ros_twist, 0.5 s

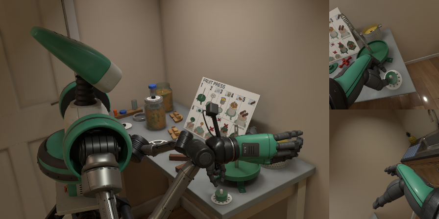R 468 -426 411, 80 58 -15, 59 -81 7, 96, tips 15 -12 123, 21 106 124, 4 106 125, -13 107 122, -28 104 102. L 456 -100 74, 11 -24 -96, -90 -43 1, 10, tips 15 -29 124, 16 -64 125, 6 -44 75, -10 -40 67, -21 -39 59. Base. Camera -12 -1136 820, 25 90 -36, 95 -29 -8

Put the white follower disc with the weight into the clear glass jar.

right_twist: {linear: {x: 0.000, y: 0.000, z: 0.000}, angular: {x: 0.00, y: 0.00, z: 0.00}}
right_gripper: {position: 0.096}
right_thumb: {thumb_x: 0.000, thumb_y: 0.000, thumb_z: 0.000}
right_index: {index_x: 0.000, index_y: 0.000, index_z: 0.000}
right_middle: {middle_x: 0.000, middle_y: 0.000, middle_z: 0.000}
right_ring: {ring_x: 0.000, ring_y: 0.000, ring_z: 0.000}
right_little: {little_x: 0.000, little_y: 0.000, little_z: 0.000}
left_twist: {linear: {x: 0.007, y: -0.013, z: -0.056}, angular: {x: 0.02, y: -0.01, z: 0.00}}
left_gripper: {position: 0.010}
left_thumb: {thumb_x: 0.000, thumb_y: 0.000, thumb_z: 0.000}
left_index: {index_x: 0.000, index_y: 0.000, index_z: 0.000}
left_middle: {middle_x: 0.000, middle_y: 0.000, middle_z: 0.000}
left_ring: {ring_x: 0.000, ring_y: 0.000, ring_z: 0.000}
left_little: {little_x: 0.000, little_y: 0.000, little_z: 0.000}
cmd_vel: {linear: {x: 0.000, y: 0.000}, angular: {z: 0.000}}
